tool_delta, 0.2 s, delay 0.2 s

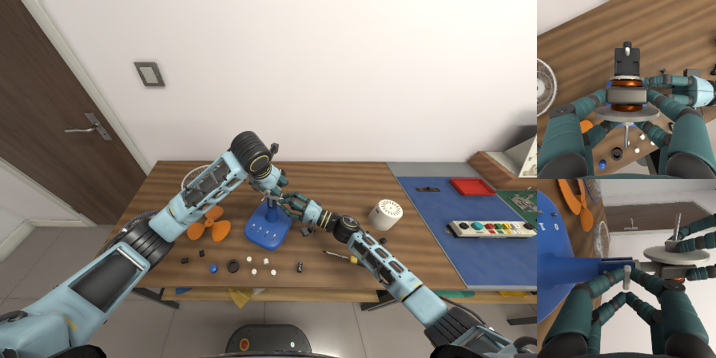R 56 526 384, -86 0 51, 2 -100 3, 2, tips 19 -8 129, 19 10 130, -19 3 130, -19 -6 130. L 5 439 377, 19 91 36, 88 0 -47, 46, tips 19 31 130, 19 -31 131, -19 -16 128, -19 17 128. Base. Head 0 47. Camera 681, 0 73 68, 100 0 0

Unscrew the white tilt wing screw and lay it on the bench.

R506509499494500380498t500533475i500455455m500456452r500544454 L500500500500501500485t500477493i497534487m497516493r497485494 B500500500
